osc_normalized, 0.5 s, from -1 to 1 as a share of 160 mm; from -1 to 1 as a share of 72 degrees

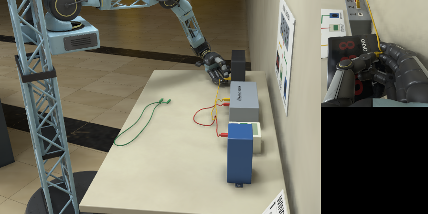R 836 -50 834, 6 -93 -35, 5 36 -93, 4, tips 0 -7 171, 30 15 178, 0 20 179, -30 -27 135. Base. Camera -225 -1783 1579, 34 85 -41, 92 -39 -5

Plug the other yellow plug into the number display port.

[-0.016, 0.032, -0.006, 0.000, 0.000, 0.000, 1.00, 0.000, 0.000, 0.000, 0.000, 0.000, 0.000, 0.000, 0.000, 0.000, 0.000, 0.000, 0.000, 0.001, 0.000, -0.001]
